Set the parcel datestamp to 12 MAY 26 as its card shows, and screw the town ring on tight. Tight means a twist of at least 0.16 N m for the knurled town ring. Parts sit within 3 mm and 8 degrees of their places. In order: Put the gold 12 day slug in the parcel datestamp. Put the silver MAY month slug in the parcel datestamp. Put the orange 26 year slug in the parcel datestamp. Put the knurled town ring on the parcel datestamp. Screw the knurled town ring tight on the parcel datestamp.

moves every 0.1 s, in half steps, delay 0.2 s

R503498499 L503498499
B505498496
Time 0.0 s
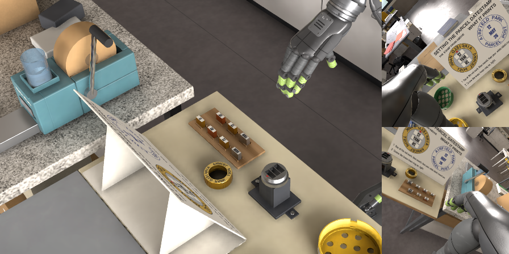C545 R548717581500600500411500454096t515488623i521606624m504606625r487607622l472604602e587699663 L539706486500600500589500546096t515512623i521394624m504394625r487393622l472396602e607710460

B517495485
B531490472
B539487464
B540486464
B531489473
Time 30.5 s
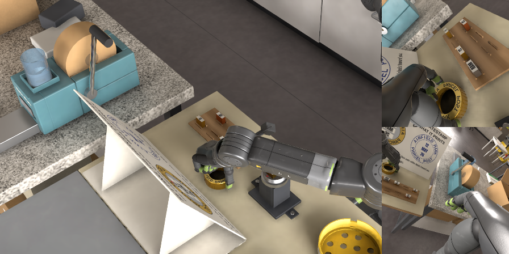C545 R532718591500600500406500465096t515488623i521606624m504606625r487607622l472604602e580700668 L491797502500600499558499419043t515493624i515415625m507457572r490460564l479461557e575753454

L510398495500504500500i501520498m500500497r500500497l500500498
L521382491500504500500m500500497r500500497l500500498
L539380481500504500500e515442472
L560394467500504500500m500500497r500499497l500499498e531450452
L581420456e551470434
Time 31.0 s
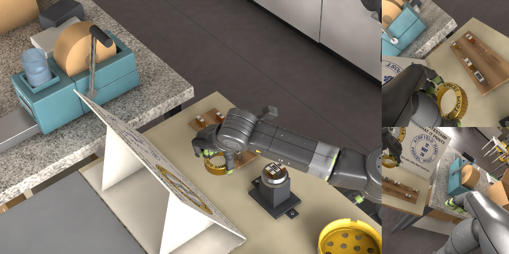C545 R532718591500600500406500465096t515488623i521606624m504606625r487607622l472604602e581700668 L494777501499600500556500417042t515493624i515415625m507456567r490460560l479460554e576743451

L597448447501504498500e566490425
L608476443501504498500m500499498r500499499l500499499e578504421
L607500445501504498500e584516425
L584530460501504498500e571526444
L552546475501504498500m500499499r499499499l500499499
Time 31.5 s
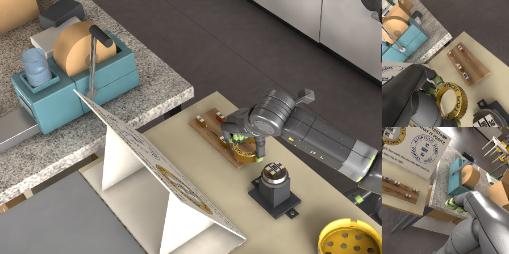C545 R532718591500600500406500465096t515488623i521606624m504606625r487607622l472604602e580700668 L515763490499600499553500415043t515493624i515415625m507456564r490459557l478459552e593740433

L523538490
L508516497
hold
hold
hold
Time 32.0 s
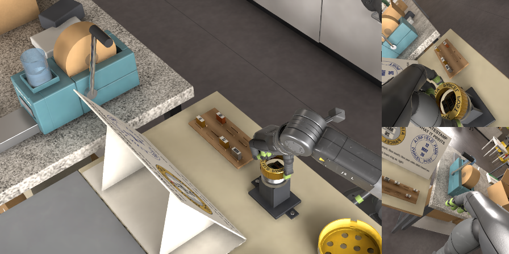C545 R532718591500600500406500465096t515488623i521606624m504606625r487607622l472604602e580700668 L524770485500600500551500414043t515493624i515415625m507455563r490458556l478458551e599745428

L501502498
L499508497
L499512497
L500512500
L500512500
L503510499
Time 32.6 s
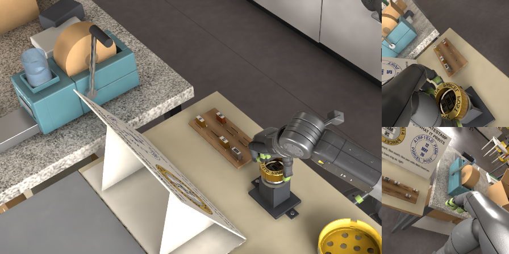C545 R532718591500600500406500465096t515488623i521606624m504606625r487607622l472604602e580700668 L524772485500600500551500414043t515493624i515415625m507455563r490458556l478458551e599746428

L503506499
hold
hold
L503500499500538500500
L503500499500574500500
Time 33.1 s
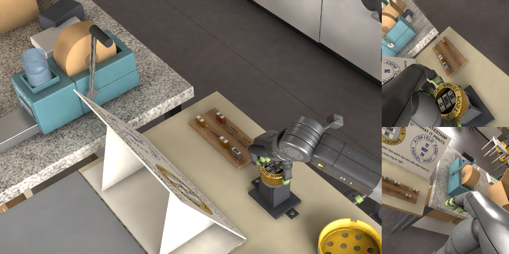C545 R532717591500600500406500465096t515488623i521606624m504606625r487607622l472604602e580700668 L524774485500600500551500414043t515493624i515415625m507455563r490458556l478458551e599747428

L500500500501594498500
L500500500501596498500
L501500498500598500500e433482562
L503500499500598500500
L502500501500596500500e440454567
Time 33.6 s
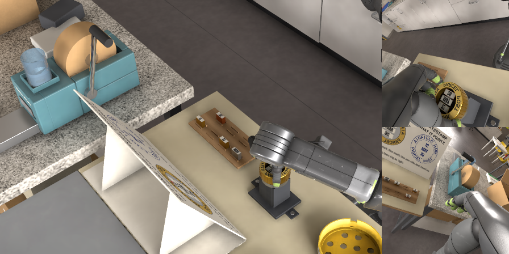C545 R532718591500600500406500465096t515488623i521606624m504606625r487607622l472604602e580700668 L524774485500600500482500402043t516493624i515415625m507455563r490458556l478458551e586746440

L502500501500590500500e450444562
L501498498500560500500
L501498498498526499500
Le498490506
hold
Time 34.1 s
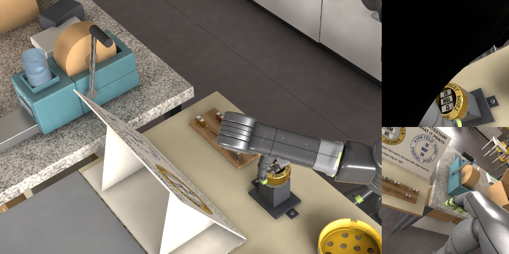C545 R532718591500600500406500465096t515488623i521606624m504606625r487607622l472604602e580700668 L524774485500600501430501428043t516493624i515415625m507455563r490458556l478458551e576738451

L501498498500500500500
hold
hold
L503500499t500490500i501510500
Lt499500500i499500500e503492497
L503500499500498500500t500501500i500499500
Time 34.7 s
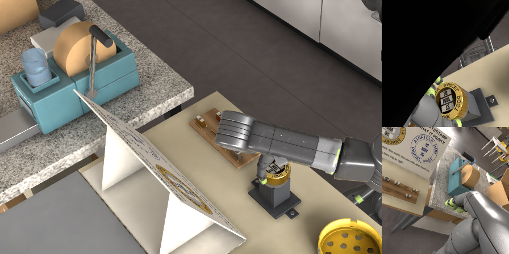C545 R532718591500600500406500465096t515488623i521606624m504606625r487607622l472604602e580700668 L524774485500600500430501429043t516493624i515415625m507455563r490458556l478458551e576737452

L501500498500490500500t500501500i500498500
L501500498499454502500t500502500i500498500e530498460
L503500499499412502500t500503500i500498500
L506498496500386500500t500507500i500493500m500501504r500500503l501502502
L505496498502378501500t500505500m500502507r500501504l500501503
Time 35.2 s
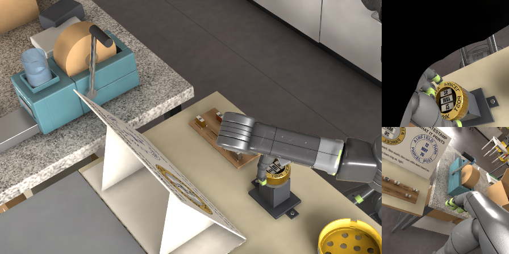C545 R532718591500600500406500465096t515488623i521606624m504606625r487607622l472604602e580700668 L523775485500600499445499417048t516496624i515412625m507455563r490458556l478458551e581736445

L503496499501378503500m500502507r501503504l501502506
L502496501501378503500t499501500m500501507r500501505l500501504e588486433
L504496501503386503500
L504496500503394503500m500500503r500500504l500500502
L502496501501402503500m500499502r500500502
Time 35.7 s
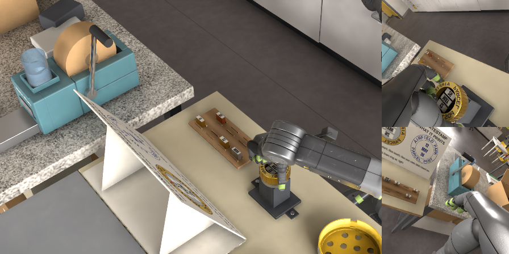C545 R532718591500600500406500465096t515488623i521606624m504606625r487607622l472604602e580700668 L524775485501600499541499409055t515501624i515405625m507457572r490460562l478460556e601735427

L502498501502406501500r500500502e527456491
L502498501502406501500l500500501
L502498501501406503500r500500501e496452511
L500498500499406502500
L500498500500404500500
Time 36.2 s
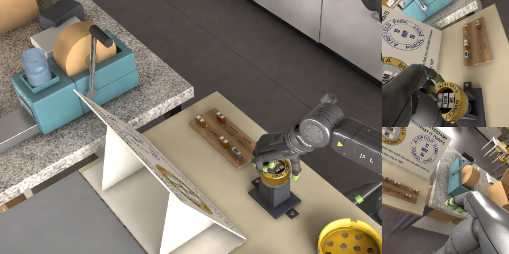C545 R532717591500600500406500465096t515488623i521606624m504606625r487607622l472604602e580700668 L524774485500600500595500469056t515501624i515405625m507456574r490459565l478460558e606725426

L500498500500392500500l501501501e443464547
L500498500500382500500
L498496499498378499500
L500498500498378499500e416482585
L502500501498380499500e428464592
